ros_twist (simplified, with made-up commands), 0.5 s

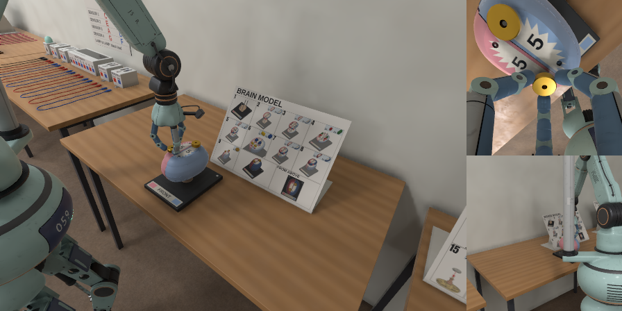R 363 182 157, 0 -1 -100, -62 -78 1, 28, tips 0 -21 146, 19 12 146, -20 11 146. Base. Camera 434 -489 598, 14 80 -58, 99 -15 4

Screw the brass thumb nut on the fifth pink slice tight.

twist: {linear: {x: -0.001, y: 0.001, z: 0.001}, angular: {x: -0.01, y: 0.02, z: 2.16}}
gripper: {position: 0.033}
thumb: {thumb_x: 0.000, thumb_y: -0.005, thumb_z: 0.000}
index: {index_x: 0.000, index_y: 0.000, index_z: 0.000}
middle: {middle_x: -0.002, middle_y: 0.001, middle_z: 0.000}
cmd_vel: {linear: {x: 0.000, y: 0.000}, angular: {z: 0.000}}
